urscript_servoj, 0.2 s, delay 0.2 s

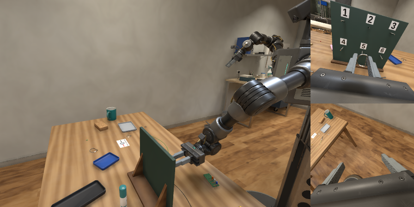R joints 8 112 22 141 -65 7 -34, 417 -415 1304, 61 9 -79, 12 -99 -2, 110. L joints 74 47 -134 84 -19 -90 -15, 578 589 963, 62 78 -10, 78 -63 0, 30. Torso joints 864. Base. Camera 434 1151 1397, 37 -88 -30, -92 -39 2
servoj([0.1364, 1.9473, 0.3871, 2.4524, -1.1374, 0.1235, -0.5859]) # right
rq_move(0) # right
servoj([1.2953, 0.8162, -2.3353, 1.4730, -0.3337, -1.5784, -0.2607]) # left
rq_move(186) # left
set_torso([0.864])
set_base([0.000, 0.000, 0.0000])

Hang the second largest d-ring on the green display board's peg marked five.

servoj([1.2944, 0.8079, -2.3494, 1.4483, -0.3292, -1.5564, -0.2523]) # left
rq_move(203) # left
set_base([0.000, 0.000, -0.0001])
